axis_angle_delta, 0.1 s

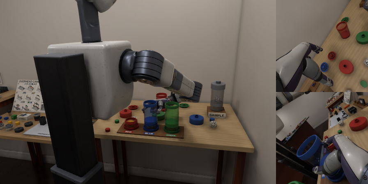R 421 -61 937, -96 0 -26, 0 100 0, 75, tips 15 3 124, 23 95 127, 6 92 125, -10 43 56, -22 42 51. L 507 222 1093, 3 -1 -100, -97 26 -3, 96, tips 15 10 124, 24 -103 125, 6 -104 125, -10 -40 66, -21 -39 59. Base. Camera -520 -517 1391, 83 47 -30, 48 -87 -5

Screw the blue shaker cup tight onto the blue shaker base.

right position: 0.0 0.0 -0.1; gripper: 6.0; thumb: 0.1 1.6 0.0; index: 0.0 -0.2 0.1; middle: 0.0 -0.8 -0.1; ring: 0.0 0.0 0.0; little: 0.1 -0.1 0.1
left position: 0.0 0.0 0.0; thumb: 0.0 0.1 0.0; index: 0.0 -0.1 0.0; middle: 0.0 0.0 0.0; ring: 0.0 0.0 -0.1; little: 0.0 0.0 0.0
base: 0.0 0.0 0.0
